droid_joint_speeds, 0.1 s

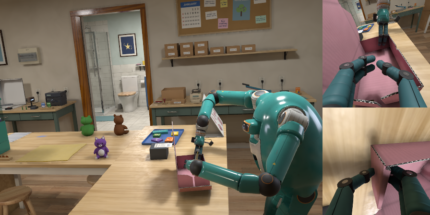R joints 86 62 -86 118 72 -53 -14, 447 -107 44, 24 29 -92, -10 96 28, 8, tips 0 -11 143, 12 16 144, -12 14 146. L joints 39 48 -27 94 117 -61 6, 470 89 101, 4 -94 -34, -96 5 -27, 2, tips 0 9 143, 12 -10 145, -12 -10 145. Torso joints 477. Base. Camera 523 1587 732, 6 -98 -21, -100 -4 -8

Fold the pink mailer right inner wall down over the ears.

[0.00, 0.00, 0.00, 0.00, 0.00, 0.00, 0.00, 1.00, 0.000, 0.000, 0.000, 0.000, 0.000, 0.000, 0.000, 0.000, 0.000, 0.07, -0.10, -0.01, 0.11, -0.27, 0.08, -0.46, 0.83, 0.000, 0.000, 0.000, 0.000, 0.000, 0.000, 0.000, 0.000, 0.000, 0.000, 0.000, 0.000, 0.00]
